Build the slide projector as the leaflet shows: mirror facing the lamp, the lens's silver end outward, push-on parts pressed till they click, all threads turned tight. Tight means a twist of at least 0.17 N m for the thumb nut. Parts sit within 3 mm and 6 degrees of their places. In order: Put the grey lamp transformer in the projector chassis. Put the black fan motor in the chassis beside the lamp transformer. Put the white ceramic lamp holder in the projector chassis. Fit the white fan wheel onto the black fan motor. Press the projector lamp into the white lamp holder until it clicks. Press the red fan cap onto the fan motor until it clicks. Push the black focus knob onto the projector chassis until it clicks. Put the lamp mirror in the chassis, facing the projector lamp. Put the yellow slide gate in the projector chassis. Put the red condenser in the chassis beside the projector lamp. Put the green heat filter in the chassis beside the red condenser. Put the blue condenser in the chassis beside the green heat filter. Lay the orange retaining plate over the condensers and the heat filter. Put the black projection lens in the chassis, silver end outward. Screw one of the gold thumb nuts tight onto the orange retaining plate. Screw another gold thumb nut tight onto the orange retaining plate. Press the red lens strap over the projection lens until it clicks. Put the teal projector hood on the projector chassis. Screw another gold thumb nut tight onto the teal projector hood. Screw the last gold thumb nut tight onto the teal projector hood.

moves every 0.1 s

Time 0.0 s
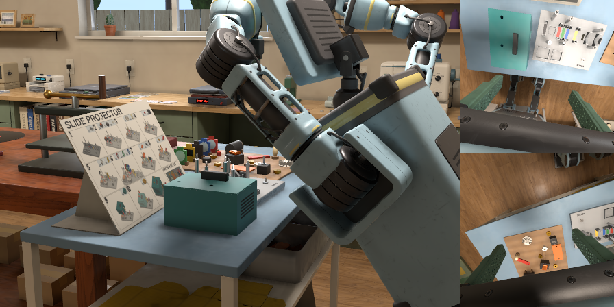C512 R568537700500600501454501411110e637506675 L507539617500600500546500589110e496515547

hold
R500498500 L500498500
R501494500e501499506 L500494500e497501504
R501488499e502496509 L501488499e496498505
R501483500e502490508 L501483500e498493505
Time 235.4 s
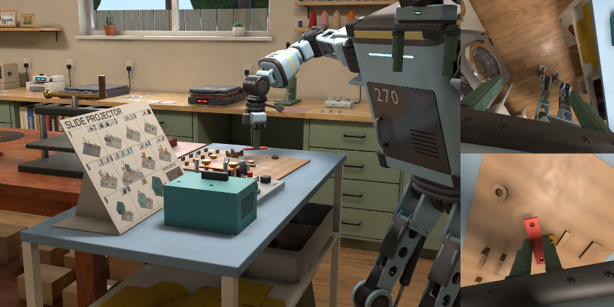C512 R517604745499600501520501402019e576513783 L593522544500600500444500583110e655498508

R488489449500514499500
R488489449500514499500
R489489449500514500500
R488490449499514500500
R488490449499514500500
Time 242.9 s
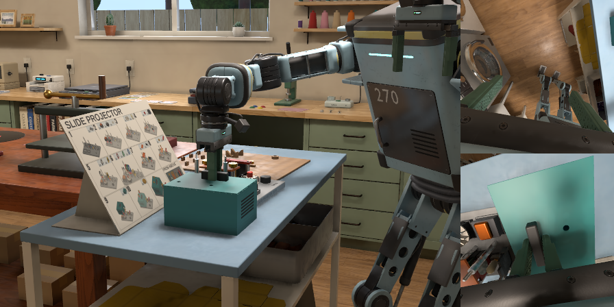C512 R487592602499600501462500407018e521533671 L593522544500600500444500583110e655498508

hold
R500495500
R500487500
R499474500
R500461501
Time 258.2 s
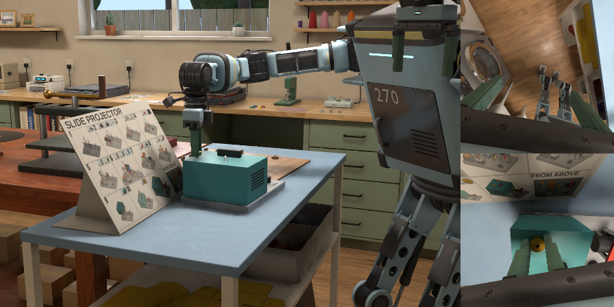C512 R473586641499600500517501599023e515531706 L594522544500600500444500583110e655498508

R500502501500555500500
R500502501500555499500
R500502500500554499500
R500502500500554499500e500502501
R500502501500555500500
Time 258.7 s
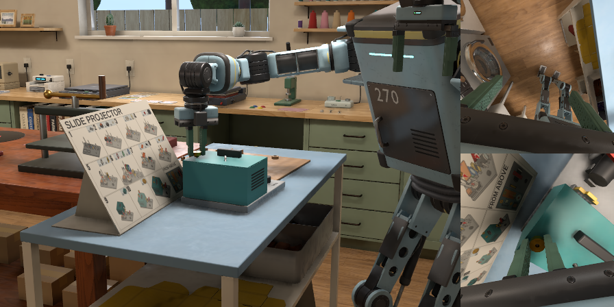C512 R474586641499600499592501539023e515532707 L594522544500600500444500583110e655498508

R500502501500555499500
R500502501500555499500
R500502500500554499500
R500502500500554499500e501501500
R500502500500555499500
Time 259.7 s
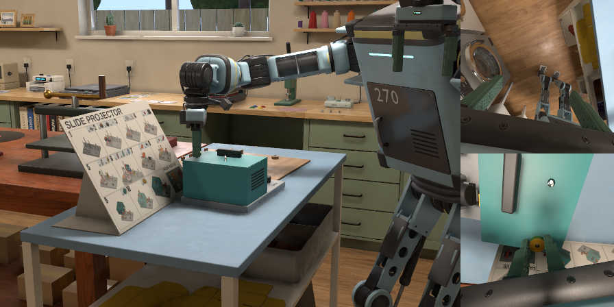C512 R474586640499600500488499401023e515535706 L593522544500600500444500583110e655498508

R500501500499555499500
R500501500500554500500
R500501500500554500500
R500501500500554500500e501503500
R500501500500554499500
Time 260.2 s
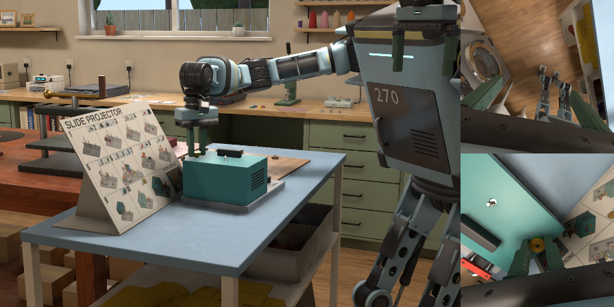C512 R474586640499600500410499457023e516538705 L593522544500600500444500583110e655498508

R500501500499554499500
R500501500499554499500
R500501500500550499500e501503499
R500501500500532500500
R500501500500512500500
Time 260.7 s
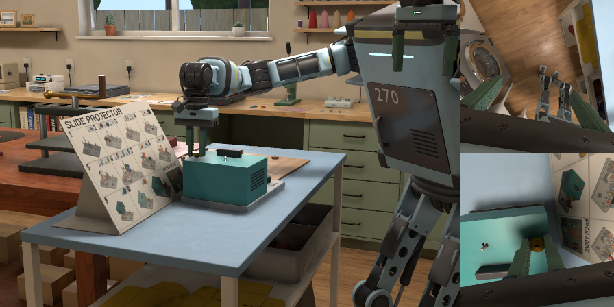C512 R474586640499600499406499533023e516540705 L593522544500600500444500583110e655498508

hold
hold
R500501500500500500510
R500501500500500500509
hold
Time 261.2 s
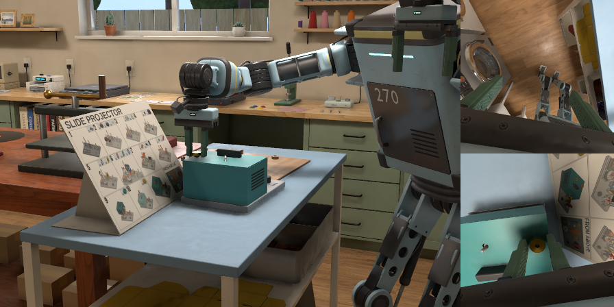C512 R474587640499600499406499534032e516540705 L593522544500600500444500583110e655498508

hold
R500500500500488500500
R500500500500467500500
R500500500500452500500
R500499500500448500500e498493501
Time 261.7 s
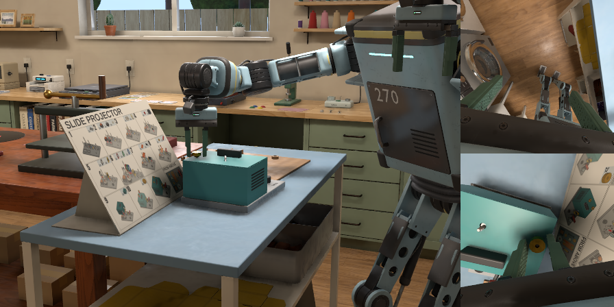C512 R474587640499600499400499493032e516539705 L593522544500600500444500583110e655498508

R500499500500447501500
R499500501500447501500
R500501500500447500500
R500500500500447500500e499494500
R500499499500446501500
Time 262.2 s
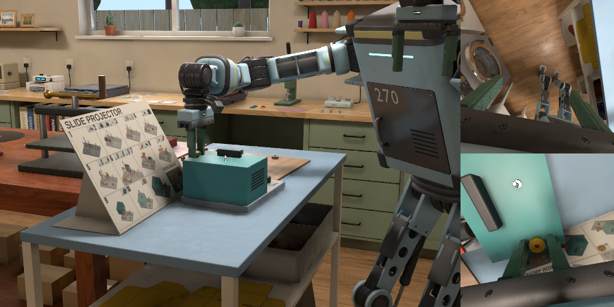C512 R474587640499600499450499413032e515537706 L593522544500600500444500583110e655498508

R500499500500447501500
R501501500500447500500
R500500500500447500500e499495501
R500500500500447501500
R500500500500447501500
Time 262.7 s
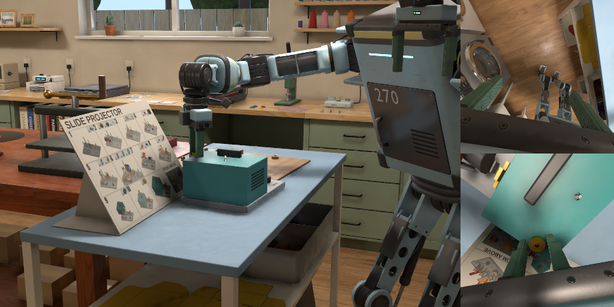C512 R474586640499600499553500415032e515534706 L593522544500600500444500583110e655498508

R500500500500447501500
R500500500501447500500e500495500
R500500500501447500500
R499500500500447501500
R500500500500446501500
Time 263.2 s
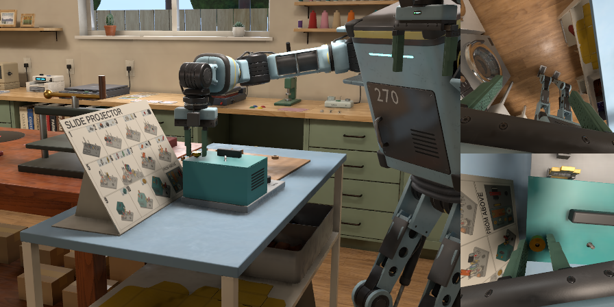C512 R473586640499600499600501497032e515533706 L593522544500600500444500583110e655498508

R500500501500446500500e499495501
R500499500500447500500
R500500500500447501500
R500500500500447501500
R500500500500447500500e500496500
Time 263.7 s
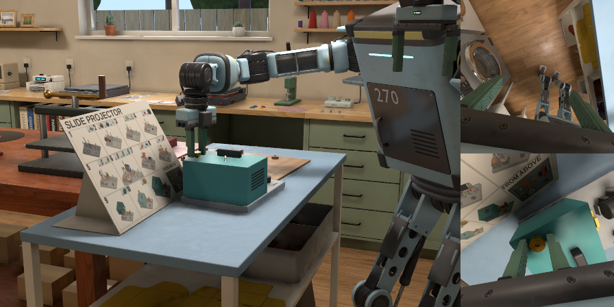C512 R474586641499600499558501581032e515532707 L593522544500600500444500583110e655498508

R500500500500447500500
R500499500500447501500
R500501500500447501500
R500500500500447500500e499496500
R500500500500447500500
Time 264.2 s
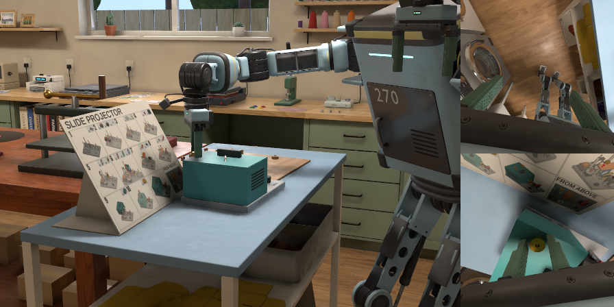C512 R474586640499600499465500594032e514530707 L593523544500600500444500583110e655498508

R500499500500447501500
R500499500500458501500
R500500500500479500500
hold
hold
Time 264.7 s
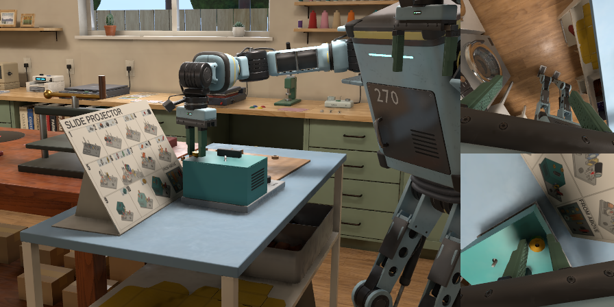C512 R474586640499600499425500567032e514530707 L593522544500600500444500583110e655499508

R500500500500500500468
hold
hold
hold
R500500500500504500500
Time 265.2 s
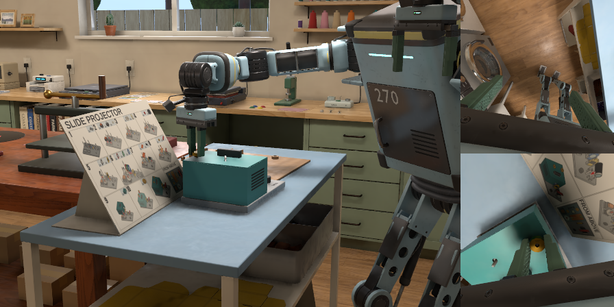C512 R474586640499600499426500567023e514530707 L593522544500600500444500583110e655499508

R500500500500522500500
R500500500500542500500e500499500
R500500500500551500500
R500500500500553499500
R500500500500553499500
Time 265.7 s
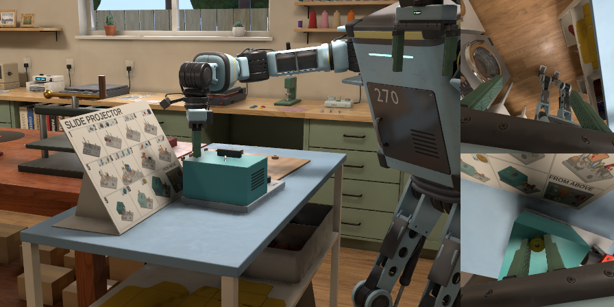C512 R474586640499600499486500599023e514530707 L593522544500600500444500583110e655498508

R500500500500553499500e500500500
R500500500500553500500
R500500500500553500500
R500500500500553500500
R500500500500553499500
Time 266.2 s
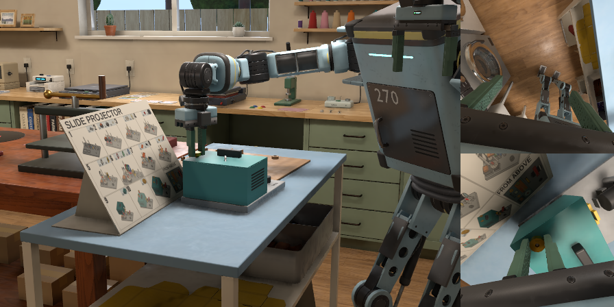C512 R474586641499600500581501559023e515532706 L593522544500600500444500583110e655499508

R500500500499553499500e501501500
R500500500500553500500
R500500500500553500500
R500500500500553500500
R500500500500553499500e500501500
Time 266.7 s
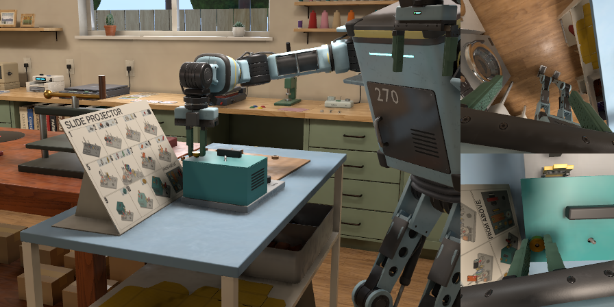C512 R474586641499600500594501466023e515533706 L593522544500600500444500583110e655498508

R499500500500554499500
R499500500500554499500
R499500500499553500500
R499500500499553500500e500502501
R500500500500553499500
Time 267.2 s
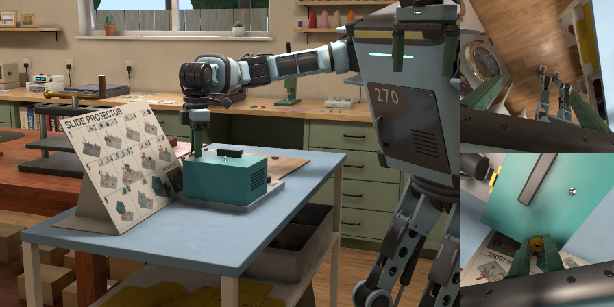C512 R474586640499600499533500406022e515535706 L593522544500600500444500583110e655498508

R500500500500553499500
R500500500500553499500
R500500500500553500500
R500500500499553500500e500502500
R500500500499553500500
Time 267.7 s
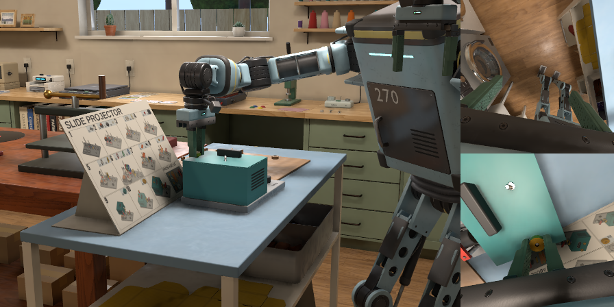C512 R474586641499600500433499426022e516537706 L593522544500600500444500583110e655498508

R500500500499553499500
R500500500499553499500
R500500500500553500500e500503499
R500500500500553500500
R499500500500550500500
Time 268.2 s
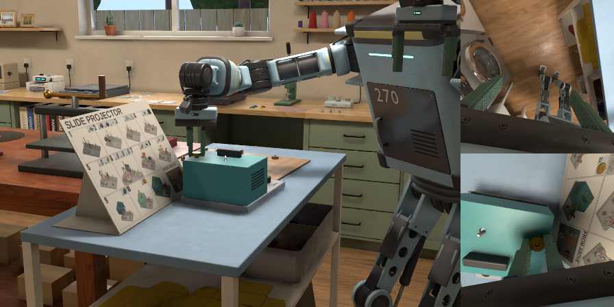C512 R474586641499600500401499514022e516539705 L593522544500600500444500583110e655498508

R499500500500532500500
hold
hold
hold
R499500500500500500510
hold
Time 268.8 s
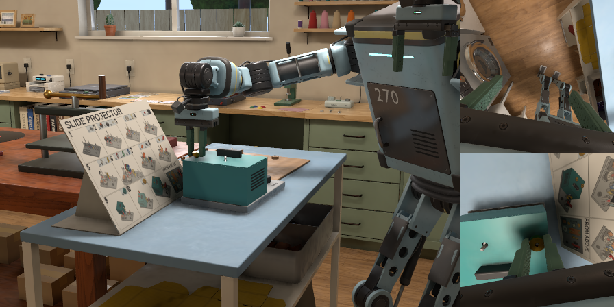C512 R474586641499600500405499532022e516540705 L594522544500600500444500583110e655498508

hold
hold
R501500500500488500500
R500500500500467500500e499495501
R500500500500452500500
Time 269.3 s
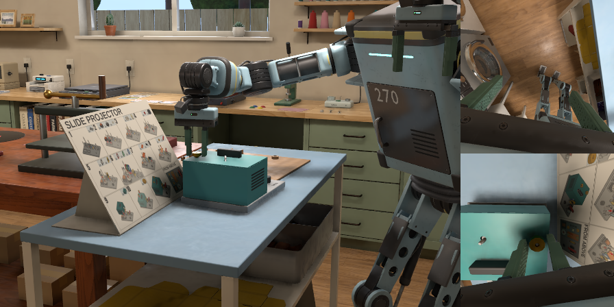C512 R474586641499600500401499511032e516539705 L593522544500600500444500583110e655498508

R500500500500448500500
R500501500500447500500e499494502
R500500500500447500500
R500499500500447501500
R500500500500447501500
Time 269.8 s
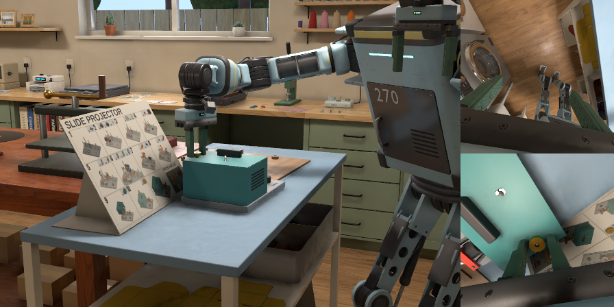C512 R474586641499600499435499424032e516537706 L593522544500600500444500583110e655498508

R500500500500447500500
R500500500500447500500e499494500
R500500499500446500500
R500500500500446501500
R501500500500447501500
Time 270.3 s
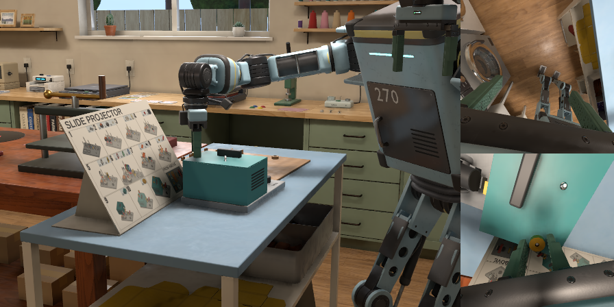C512 R473586640499600499518500402032e515535706 L593522544500600500444500583110e655498508

R500499500500447500500e499495501
R500500500500447500500
R500500500500447501500
R500500500500447501500
R500500500500447501500e499495500
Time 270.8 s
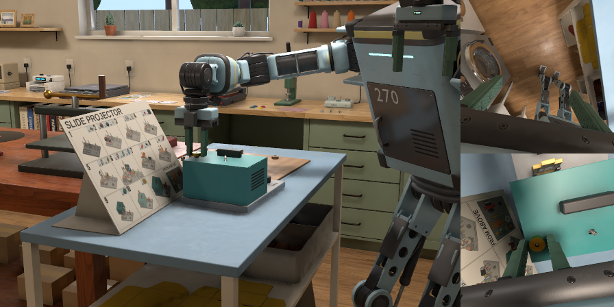C512 R474586640499600499595501469032e515534707 L593522544500600500444500583110e655498508

R500500500501447500500
R500499500501447500500
R500501500500447500500
R500500500500447501500e499496502
R500500501500447501500
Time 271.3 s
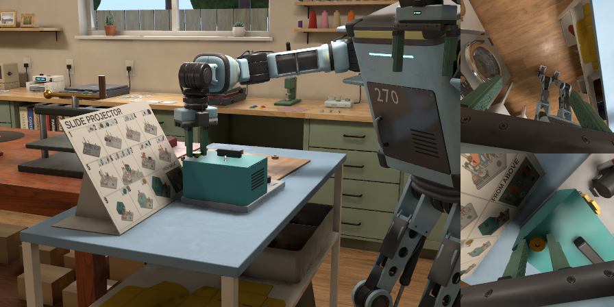C512 R474586640499600500579501562032e515532706 L593523544500600500444500583110e655498508

R500500500500447500500
R500500500500447500500
R500500500500447501500e500496500
R500500500500447501500
R500499500500447500500
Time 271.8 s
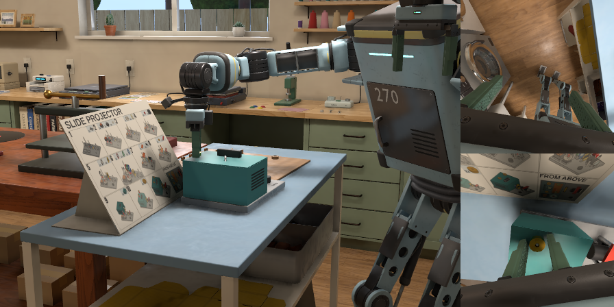C512 R474586641499600500502500600032e515530707 L593522544500600500444500583110e655498508

R500501500500446500500
R500500500500446500500e499496501
R500500500500459500500
R500500500500480500500
hold
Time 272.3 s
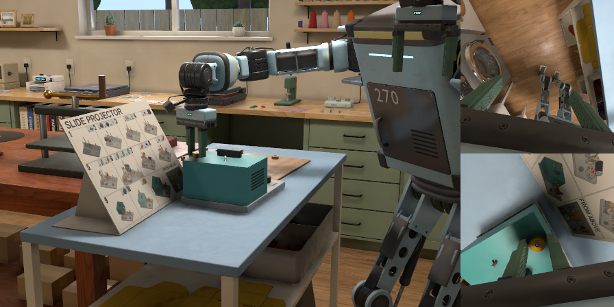C512 R474586640499600500425500566032e514529706 L593522544500600500444500583110e655498508

hold
hold
R500500500500500500468
hold
hold
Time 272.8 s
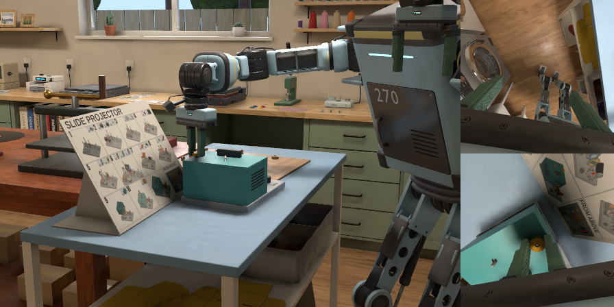C512 R474586640499600500425500566024e514529706 L593522544500600500444500583110e655498508

hold
R500500500500512500500
R500500500500533500500
R500500500500547500500
R500500500500552500500e500500500
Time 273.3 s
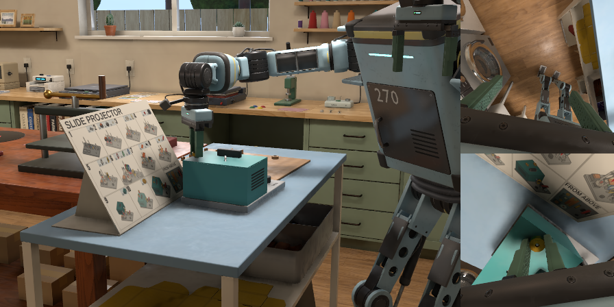C512 R474586640499600500466500594024e514530707 L593522544500600500444500583110e655498508

R500500500500553500500
R500500500500553499500
R500500500500553499500
R500500500500553500500
R500500500500553500500e500500501
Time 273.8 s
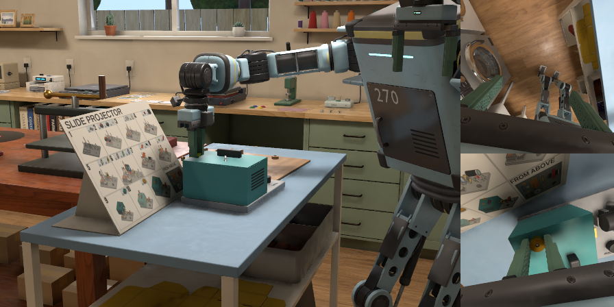C512 R474586641499600500559501581024e515532706 L593522544500600500444500583110e655498508

R500500500500554500500
R500500500499554499500
R500500500499553499500
R500500500500553499500e501501499
R500500500500553499500
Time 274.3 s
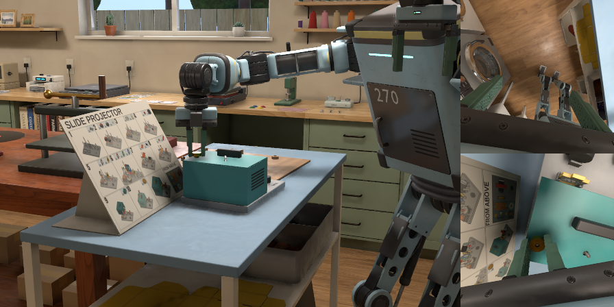C512 R474586641499600499600501505024e515532707 L593522544500600500444500583110e655498508

R500500500500553499500
R500500500500553499500
R500500500500553499500e500501499
R500500500500553499500
R500500500499553499500
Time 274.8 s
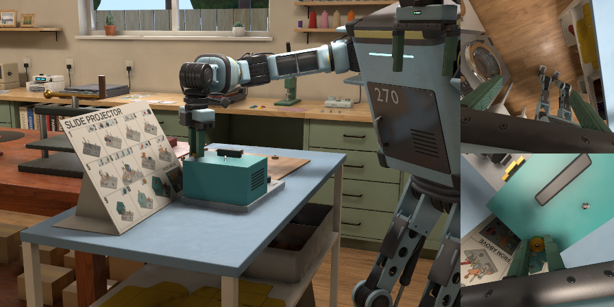C512 R474586641499600500560501420024e515534706 L593522544500600500444500583110e655498508

R500500500499553499500
R500500500499553499500
R499500500499554499500e500502500
R499500500499554500500
R499500500499553500500
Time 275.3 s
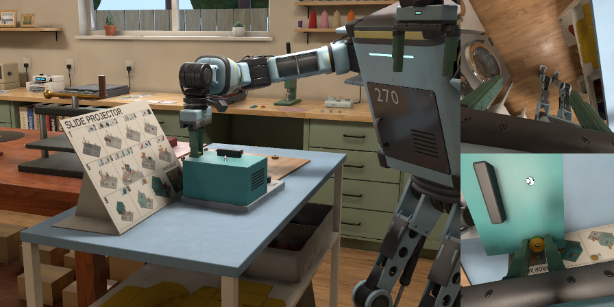C512 R474587640499600500458499409024e515536706 L594522544500600500444500583110e655498508

R499500500500553500500
R499500500500553500500e501502500
R499500500500553500500
R500500500500553500500
R500500500499553500500
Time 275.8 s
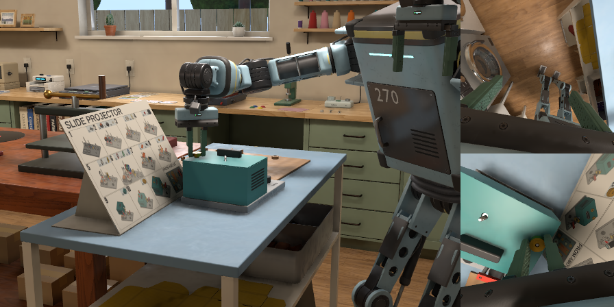C512 R474587640499600500401499484024e516538705 L593522544500600500444500583110e655498508

R500500500499553499500e501503500
R500500500500542499500
R500500500500521500500
hold
hold
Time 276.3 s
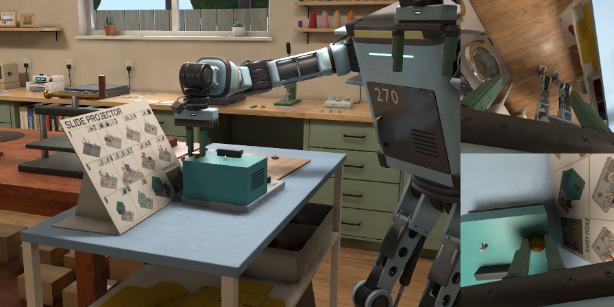C512 R474587640499600500405499532024e516539705 L593522544500600500444500583110e655498508

R500500500500500500510
R500500500500500500508
hold
hold
R500500500500496500500
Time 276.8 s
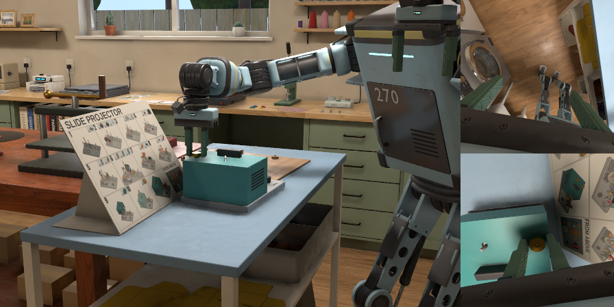C512 R474587640499600500405499531032e516539705 L593522544500600500444500583110e655498508

R500500500500478500500
R500500500500459500500
R500500500500449500500
R500500500500447500500e498493502
R499500501500447501500
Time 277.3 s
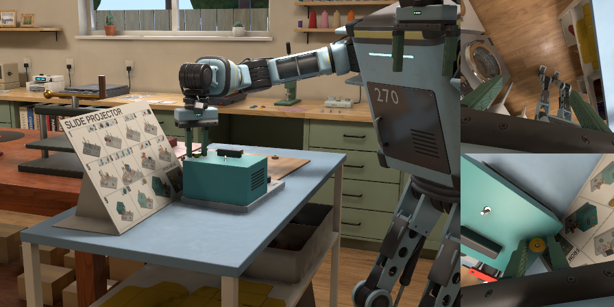C512 R474587641499600500411499454032e516538705 L593523544500600500444500583110e655498508

R500499500500447501500
R500499500500446500500
R500500500500446500500
R500500500500447500500e499494501
R500500499500447501500
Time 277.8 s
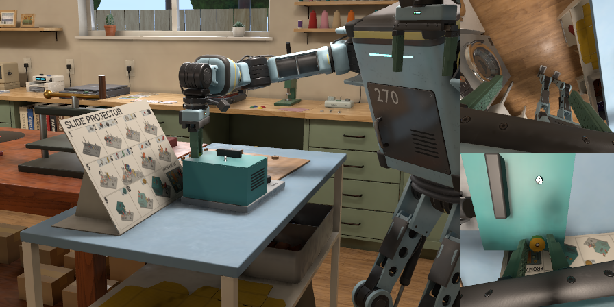C512 R473586641499600499489499401032e515536706 L593522544500600500444500583110e655498508

R500500500500447501500
R500500500500447500500
R500500500500447500500e499494500
R500500500500447501500
R500500500500447501500
